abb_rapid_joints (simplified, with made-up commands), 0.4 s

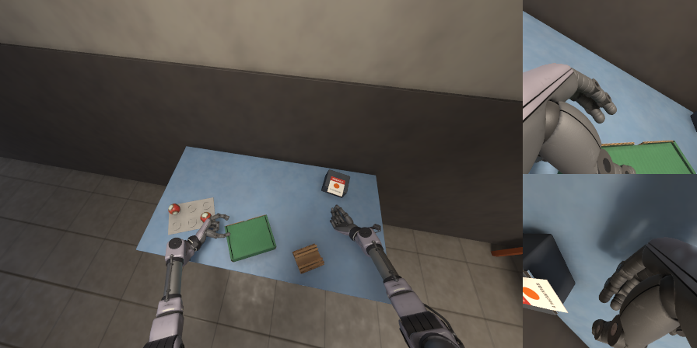R joints -7 27 69 91 -21 108, 459 -440 90, 98 20 4, 4 2 -100, 19, tips 15 30 124, 22 64 125, 5 65 125, -11 40 67, -27 38 60. L joints 7 5 66 82 -52 -17, 476 94 120, -4 -92 -40, -100 2 6, 60, tips 15 -9 124, 24 -84 125, 5 -84 125, -11 -40 66, -27 -37 59. Torso joints 701. Base. Head -12 60. Camera 225 -14 978, 49 -10 -87, -21 -98 0
T_ROB_R: MoveAbsJ [-7.2,26.6,68.7,90.6,-20.9,108.4], v10, fine, tool0;
T_ROB_R: g_MoveTo 19.5;
T_ROB_R: Set_thumb [15.3,30.0,123.9];
T_ROB_R: Set_index [22.0,64.3,125.3];
T_ROB_R: Set_middle [5.0,64.6,124.8];
T_ROB_R: Set_ring [-11.3,40.1,66.6];
T_ROB_R: Set_little [-27.0,37.5,60.1];
T_ROB_L: MoveAbsJ [6.9,5.0,66.2,81.8,-51.7,-17.3], v10, fine, tool0;
T_ROB_L: g_MoveTo 59.7;
T_ROB_L: Set_thumb [15.0,-9.4,124.4];
T_ROB_L: Set_index [23.9,-84.4,125.2];
T_ROB_L: Set_middle [5.0,-83.8,125.0];
T_ROB_L: Set_ring [-11.3,-40.0,65.8];
T_ROB_L: Set_little [-27.0,-37.5,59.1];
Set_torso [701.5];
Set_base [0.0,0.0,0.0];
Set_head [-11.9,60.0];

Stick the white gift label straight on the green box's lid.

T_ROB_R: MoveAbsJ [-0.2,25.6,59.1,83.3,-17.9,115.9], v150, fine, tool0;
T_ROB_R: g_MoveTo 19.9;
T_ROB_R: Set_thumb [15.3,29.7,124.0];
T_ROB_R: Set_index [21.9,64.5,125.3];
T_ROB_R: Set_middle [5.0,64.8,124.9];
T_ROB_R: Set_ring [-11.3,40.0,66.8];
T_ROB_L: MoveAbsJ [6.9,5.0,66.2,81.8,-51.8,-17.3], v10, fine, tool0;
T_ROB_L: g_MoveTo 59.8;
T_ROB_L: Set_thumb [14.5,-9.9,124.4];
T_ROB_L: Set_index [23.6,-83.8,125.1];
T_ROB_L: Set_middle [5.0,-83.2,125.0];
T_ROB_L: Set_ring [-11.4,-40.0,65.4];
T_ROB_L: Set_little [-27.1,-37.5,59.2];
Set_base [-0.1,0.0,0.0];
